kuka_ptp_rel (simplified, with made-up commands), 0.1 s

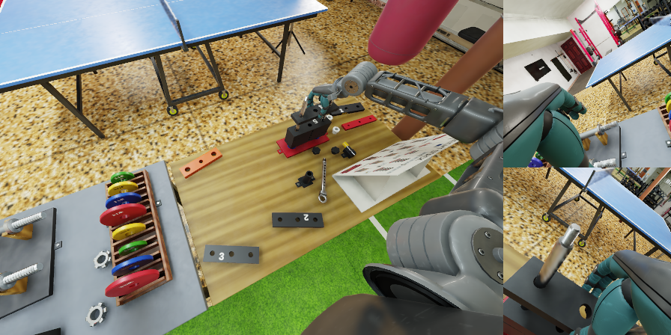R joints 100 104 -109 99 74 -47 21, 435 -645 214, -2 1 -100, 94 -33 -2, 50, tips 15 13 124, 24 78 126, 6 78 126, -10 43 56. L joints -9 76 18 137 45 -62 48, 498 342 366, 39 -1 -92, -92 0 -39, 96, tips 15 12 123, 21 -106 124, 4 -106 125, -13 -107 122. Torso joints 372. Base. Head -45 60. Camera 207 -47 759, 35 -35 -87, -71 -71 0

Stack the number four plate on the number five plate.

R: PTP_REL {A1 -1.32, A2 -0.86, A3 -1.55, A4 -0.83, A5 -0.60, A6 2.80, A7 1.08}
R: GRIP(34.9)
